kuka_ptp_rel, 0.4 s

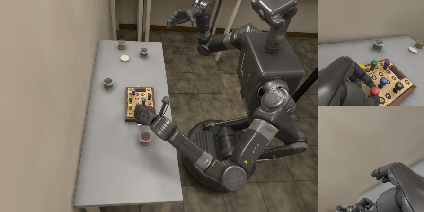R joints 38 36 18 134 -94 70 -98, 427 -174 299, 6 100 -6, 100 -6 3, 96, tips 15 -12 123, 21 106 124, 4 106 125, -13 107 122, -28 104 102. L joints 53 44 -31 97 88 -59 31, 567 140 61, -17 -76 -62, -98 22 0, 6, tips 15 -30 124, 16 -58 126, 7 -45 63, -10 -42 56, -22 -42 51. Torso joints 155. Camera 586 764 851, -7 -63 -78, -100 -1 10

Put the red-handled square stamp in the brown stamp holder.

L: PTP_REL {A1 -0.84, A2 -0.04, A3 0.05, A4 -0.27, A5 0.05, A6 0.52, A7 -0.88}
L: GRIP(0.0)
